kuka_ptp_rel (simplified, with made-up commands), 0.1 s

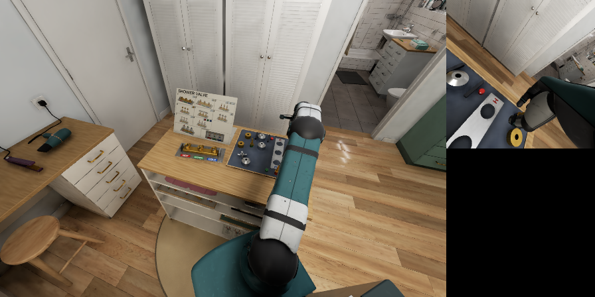R joints 45 58 57 32 -3, 574 -515 122, -7 4 -100, 73 -68 -8, 11, tips 15 28 125, 16 65 125, 7 43 74. Torso joints 659. Base. Head -21 46. Camera -10 143 774, 66 -25 -71, -37 -93 -1

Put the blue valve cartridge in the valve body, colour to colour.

PTP_REL {A1 1.00, A2 2.11, A3 -3.90, A4 1.51, A5 0.42}
GRIP(11.2)
